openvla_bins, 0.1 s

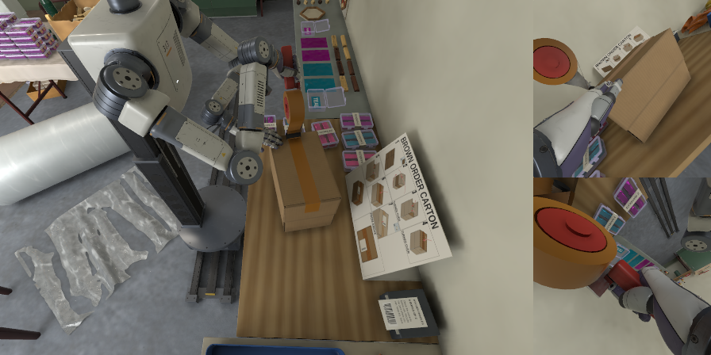R 129 -363 862, 96 -13 24, -24 -5 97, 0, tips 52 68 101, 16 34 80, 5 31 78, -9 26 75, -18 27 77. L -35 -105 1003, 39 60 69, -87 -1 50, 30, tips 56 -104 74, 27 -144 96, 4 -154 101, -17 -145 95, -40 -123 85. Base. Camera 1719, -5 -56 -82

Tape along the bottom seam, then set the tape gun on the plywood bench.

126 122 134 123 129 129 0 128 128 128 128 128 128 128 128 128 128 128 128 128 128 128 128 128 128 128 128 128 40 128 128 128 128 128 128 128 128 128 128 130 132 128 128 128 128 128 128
